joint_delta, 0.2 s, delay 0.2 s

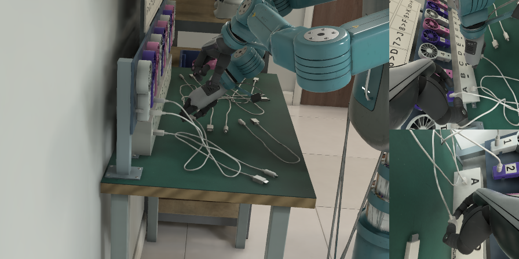R joints 79 25 -109 95 14 -60 50, 556 -100 41, 38 -40 -84, 73 69 0, 5, tips 18 32 107, 18 60 108, 7 45 63. L joints 80 32 -81 110 44 -64 13, 530 56 191, 35 20 -92, -49 87 0, 15, tips 17 -26 106, 17 -68 108, 6 -44 74. Torso joints 290. Base. Camera 526 1307 605, 1 -92 -39, -100 -4 6

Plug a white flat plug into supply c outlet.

R557547466498541693375495t500510494i502490494m500500500 L499500499499499501500501t500499500i500500500m500500500 T501
